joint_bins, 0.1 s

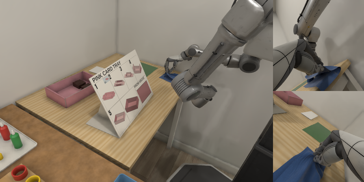R joints 9 19 -19 90 31 -47 -6, 616 -212 45, 10 16 -98, 90 41 16, 0, tips 17 43 135, 25 55 136, 7 55 135, -11 52 132. L joints 26 4 -94 73 92 58 -58, 436 -214 46, 65 -57 -50, -38 32 -87, 0, tips 17 -41 135, 21 -55 136, 7 -53 136, -12 -52 131. Torso joints 941. Base. Camera -43 835 630, 57 -62 -54, -70 -71 7

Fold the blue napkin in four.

128 128 128 128 129 130 126 1 128 128 128 128 128 128 128 128 128 128 128 128 128 128 128 128 127 128 129 0 128 128 128 128 128 128 128 128 128 128 128 128 128 128 128 128
